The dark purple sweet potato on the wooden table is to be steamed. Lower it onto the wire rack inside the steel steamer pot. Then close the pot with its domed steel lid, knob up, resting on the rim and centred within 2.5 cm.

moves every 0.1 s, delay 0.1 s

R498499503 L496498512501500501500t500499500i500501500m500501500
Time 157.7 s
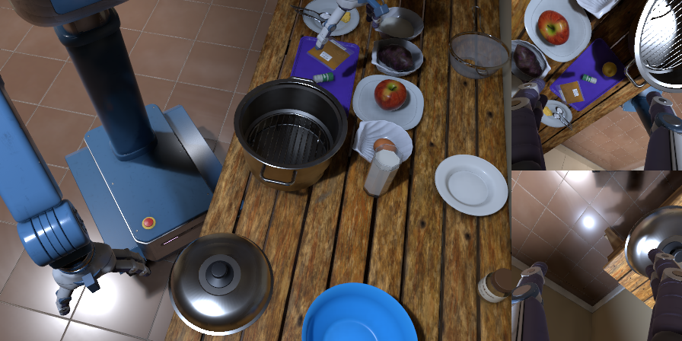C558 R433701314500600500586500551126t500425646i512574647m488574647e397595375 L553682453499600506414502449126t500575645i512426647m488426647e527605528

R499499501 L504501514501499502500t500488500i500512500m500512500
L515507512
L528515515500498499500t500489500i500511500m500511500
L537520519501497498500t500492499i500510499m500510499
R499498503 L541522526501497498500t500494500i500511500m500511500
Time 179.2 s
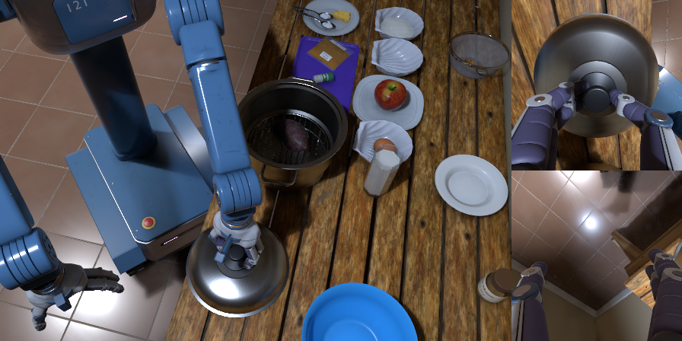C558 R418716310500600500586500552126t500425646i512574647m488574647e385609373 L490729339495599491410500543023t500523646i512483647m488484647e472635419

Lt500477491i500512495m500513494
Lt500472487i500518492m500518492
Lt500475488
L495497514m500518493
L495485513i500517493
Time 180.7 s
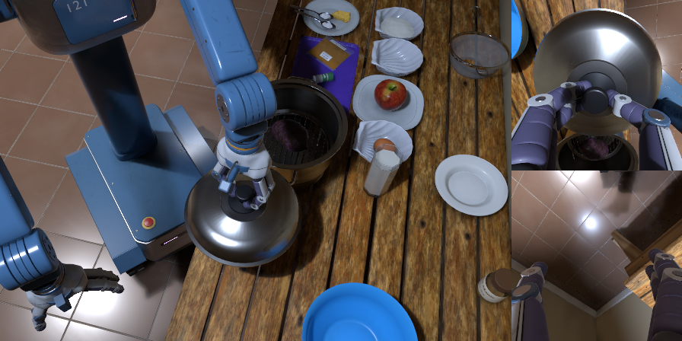C558 R418716310500600501586500552126t500425646i512574647m488574647e385609373 L497685356496599489409501543015t500518644i512485645m488485645e466595436

L520496553501500499500
L521498554502500499500
L521499554502500499500
L521500555502500498500
L521500554502500498500
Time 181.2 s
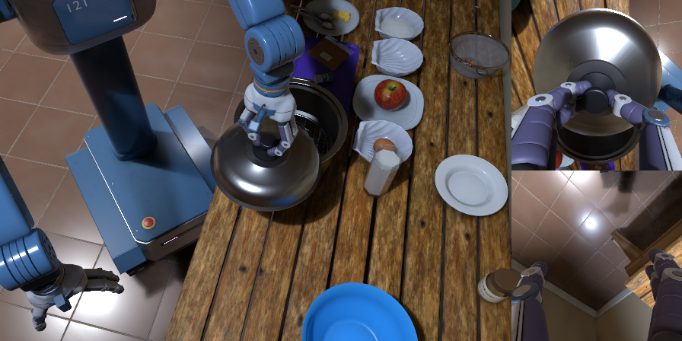C558 R418716310500600501586500552126t500425646i512574647m488574647e385609373 L510685386497600491409501542015t500518644i512485645m488485645e473581452

L522501555502500498500
L522502553
L520504547
L516507538
L511509527
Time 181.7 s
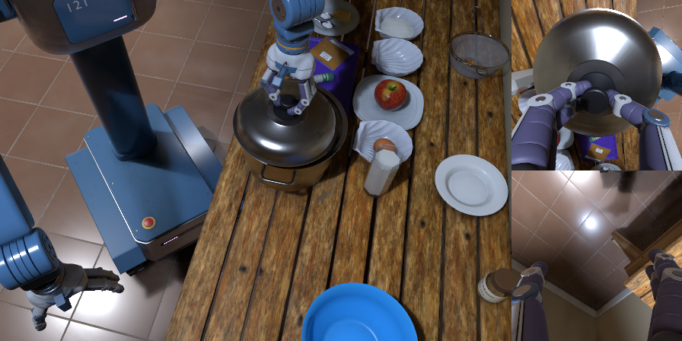C558 R418716310500600500586500552126t500425646i512574647m488574647e385609373 L519687409498600492410501543015t500518644i512485645m488485645e488576473

L507508516
hold
hold
L500498503501500499500
hold
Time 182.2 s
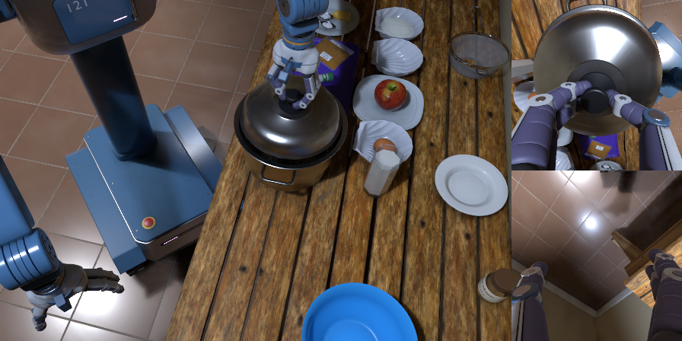C558 R418716310500600500586500552126t500425646i512574647m488574647e385609373 L520689411498600493410502543015t500518644i512485645m488485645e492577476

L500500503501499498500
L500504503501499497500
L499507503502500496500
L499508502501500496500
L500507502501500497500
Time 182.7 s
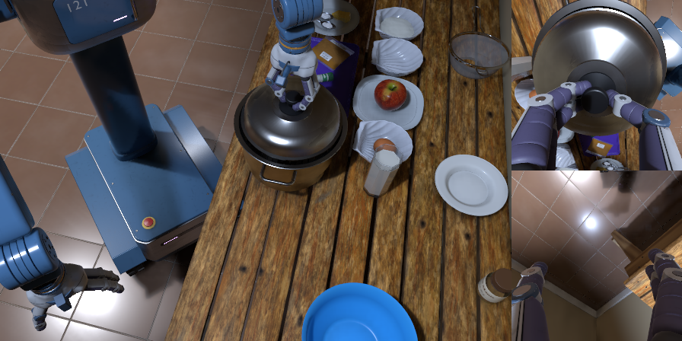C558 R418716310500600500586500552126t500425646i512574647m488574647e385609373 L520693411504600495410506542015t500518644i512485645m488485645e490577472

L500506503
L500504503
L500502503
hold
hold
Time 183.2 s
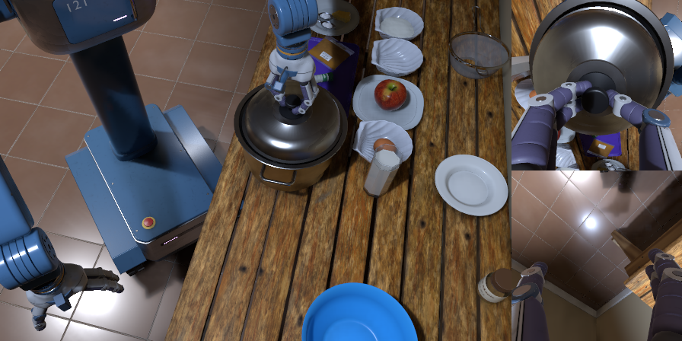C558 R418716310500600500586500552126t500425646i512574647m488574647e385609373 L521694411505600496410506543015t500518644i512486645m488485645e490578471

hold
Lt500488496i500508497m500509498
L500500503t500499500i500501500m500501500
Lt500502500i500498500m500498500
L500498503t500504500i500496500m500496500
L500490503t500511500i500487500m500488500
L500479503t500518500i500480500m500481501
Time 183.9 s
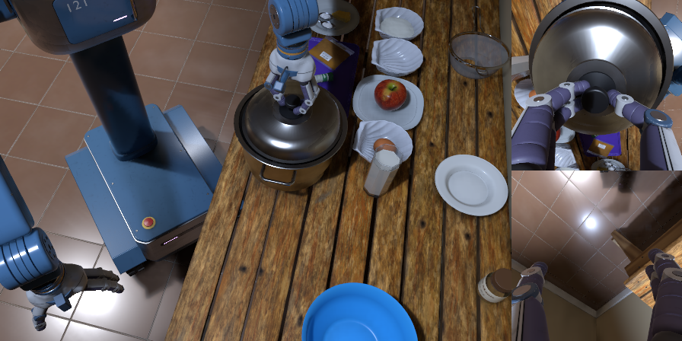C558 R418716310500600500586500552126t500425646i512574647m488574647e385609373 L521693411504600496410506543026t500523645i512481646m488480646e490578471

L504465505t500519500i500479499m500480500
L508458509t500509500i500489500m500489500
L516460513t500501501i500498501m500497501
L522469516t500497501m500502501
L523478516t500497501
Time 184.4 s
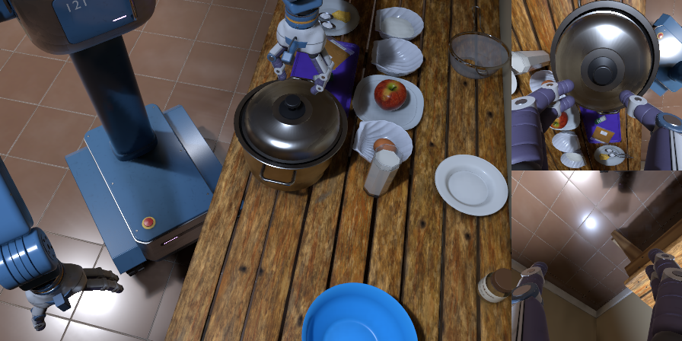C558 R418716310500600500586500552126t500425646i512574647m488574647e385609373 L528674416504600495410506543055t500536645i512465647m488465647e491574485

L517486513m500502500
L509493508t500499500i500501500
L502497505
hold
hold
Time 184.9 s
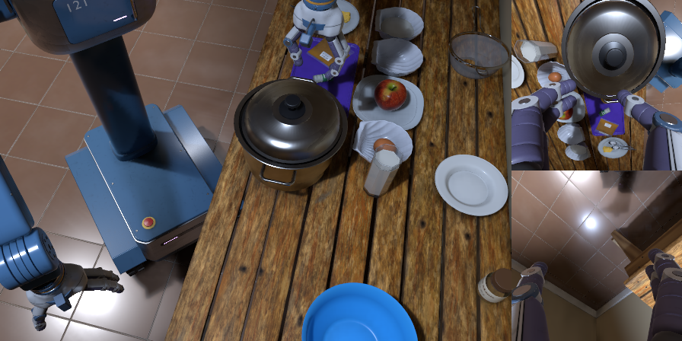C558 R418716310500600500586500552126t500425646i512574647m488574647e385609373 L531672418504600496410506543052t500535646i512466647m488466647e494576490

L500499503
hold
hold
L500499503
hold
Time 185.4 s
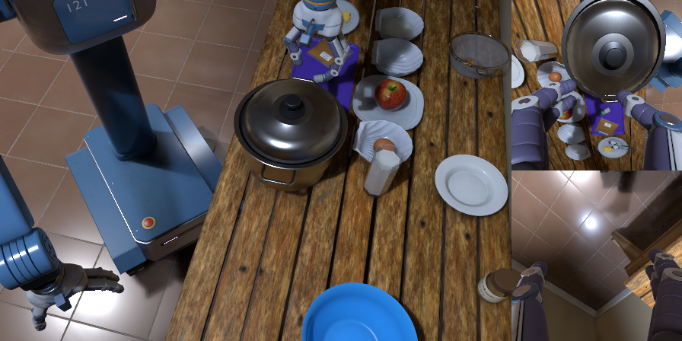C558 R418716310500600500586500552126t500425646i512574647m488574647e385609373 L531672418505600496410506543052t500535646i512466647m488466647e494576490

hold
hold
hold
hold
hold
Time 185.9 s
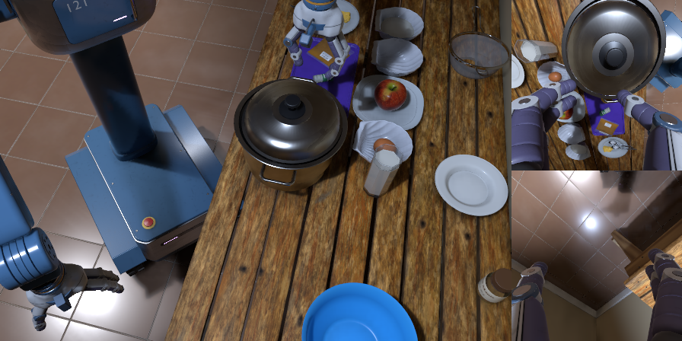C558 R418716310500600500586500552126t500425646i512574647m488574647e385609373 L531672418505600496410506543052t500535646i512466647m488466647e494576490

done
